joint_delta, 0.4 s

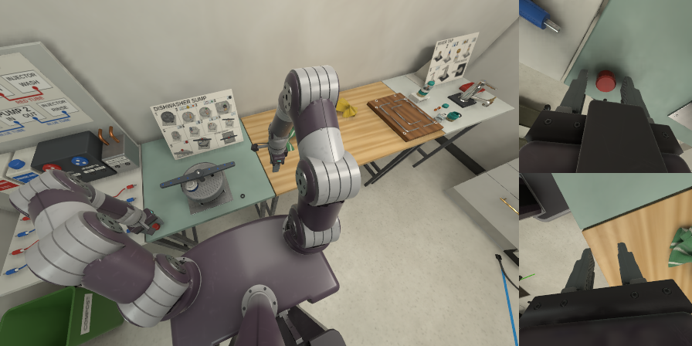R joints 9 17 34 106 0 23 90, 384 -241 1020, -1 0 -100, 98 -17 -1, 37. L joints 31 41 43 86 3 10 -9, 359 364 869, 0 -1 -100, 42 -91 1, 53. Torso joints 832. Base. Camera 5 -23 1691, 47 -18 -86, -36 -93 0

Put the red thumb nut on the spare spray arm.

L498505501497500496501500 B500500500
